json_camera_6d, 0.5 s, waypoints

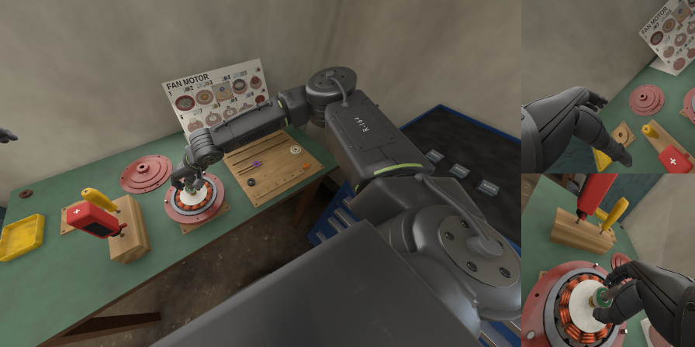R -225 43 551, 0 60 80, -99 -10 7, 39, tips 13 14 104, 20 65 105, 5 65 105, -8 34 53, -18 33 47. L -445 -33 293, 0 60 80, 46 71 -53, 81, tips 13 10 103, 18 -89 104, 3 -90 105, -11 -90 102, -24 -88 86. Base. Camera 563, 0 -60 -80
{"right": {"position": [-0.225, 0.043, 0.551], "rotation": [-0.119, 0.795, -0.595, -0.993, -0.096, 0.072], "gripper": 0.039, "thumb": [0.013, 0.014, 0.104], "index": [0.020, 0.065, 0.105], "middle": [0.005, 0.065, 0.105], "ring": [-0.008, 0.034, 0.053], "little": [-0.018, 0.033, 0.047]}, "left": {"position": [-0.445, -0.033, 0.293], "rotation": [0.890, -0.364, 0.275, 0.457, 0.711, -0.534], "gripper": 0.081, "thumb": [0.013, 0.010, 0.103], "index": [0.018, -0.089, 0.104], "middle": [0.003, -0.090, 0.105], "ring": [-0.011, -0.090, 0.102], "little": [-0.024, -0.088, 0.086]}, "base": [0.000, 0.000, 0.000]}

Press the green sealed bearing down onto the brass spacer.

{"right": {"position": [-0.225, 0.036, 0.542], "rotation": [-0.127, 0.792, -0.598, -0.992, -0.104, 0.072], "gripper": 0.039, "thumb": [0.013, 0.014, 0.104], "index": [0.020, 0.064, 0.105], "middle": [0.005, 0.065, 0.105], "ring": [-0.008, 0.034, 0.054], "little": [-0.018, 0.033, 0.050]}, "left": {"position": [-0.445, -0.033, 0.293], "rotation": [0.890, -0.364, 0.276, 0.457, 0.712, -0.534], "gripper": 0.081, "thumb": [0.013, 0.010, 0.103], "index": [0.018, -0.089, 0.104], "middle": [0.003, -0.090, 0.105], "ring": [-0.011, -0.090, 0.102], "little": [-0.024, -0.088, 0.086]}, "base": [0.000, 0.000, 0.000]}
